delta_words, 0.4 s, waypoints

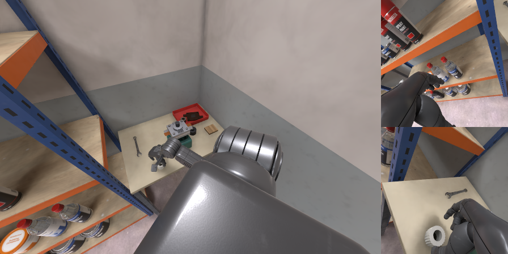R -181 657 339, 0 100 0, -88 1 47, 41, tips 15 8 125, 15 85 125, 6 44 74, -10 40 66, -21 39 60. L -394 574 -68, 0 100 0, 80 0 -60, 96, tips 15 12 123, 21 -106 124, 4 -106 125, -13 -107 122, -28 -104 102. Base. Head -58 47. Camera 717, 0 74 68, 100 0 0

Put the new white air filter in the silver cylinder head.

R right 4 down 10 away 4 tipaway 0 open 1t500499500i499500500m501500500r500500500l500500499 L right 0 tipaway 0 B500500500 E500500
